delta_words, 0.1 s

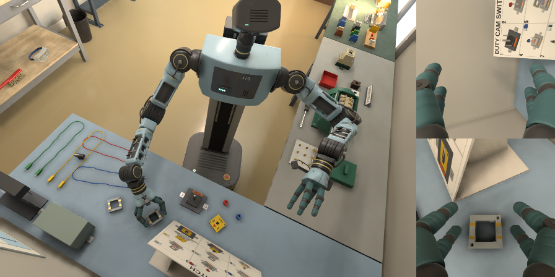R -123 1063 253, 41 70 -58, -81 0 -58, 72, tips 19 -44 131, 19 44 131, -19 44 131, -19 -44 131. L 363 719 206, -50 30 -81, 15 95 26, 112, tips 19 66 131, 19 -66 131, -19 -66 131, -19 66 131. Base. Camera 1119, 9 85 52, 99 -10 0

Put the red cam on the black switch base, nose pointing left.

R down 1 near 1 tipaway 0 close 1t500500499i500500500m500500500r500500500 L left 26 down 108 near 11 tipaway 32 cw 3 tipleft 8i500500500m500500500 B500500500
